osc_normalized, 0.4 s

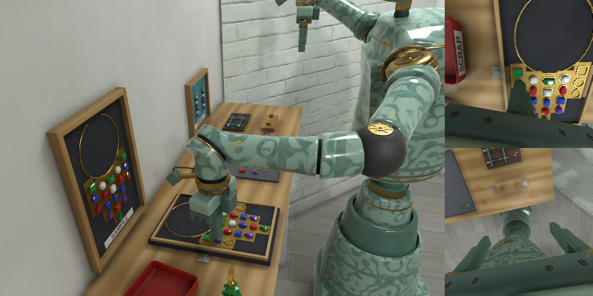R 335 -99 300, 0 0 -100, 0 -100 0, 110. L 466 558 40, -1 1 -100, -27 -96 0, 0. Base. Camera 301 1080 558, 23 -84 -49, -97 -25 -4

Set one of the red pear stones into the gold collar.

[0.000, 0.000, 0.000, 0.000, 0.000, 0.000, -1.00, 0.138, -0.405, 0.099, -0.012, 0.005, -0.359, 0.62, 0.000, 0.000, 0.000]
